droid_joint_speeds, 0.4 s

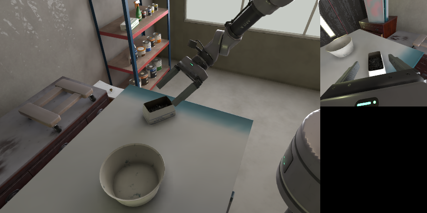R joints 10 40 104 67 65 25, 597 113 1388, 42 75 -51, 88 -48 1, 103. Torso joints 515. Camera 260 621 1874, 44 -60 -67, -83 -55 -5

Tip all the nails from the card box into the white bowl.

[-0.01, 0.02, 0.00, 0.05, -0.01, 0.01, 0.06, 0.000]
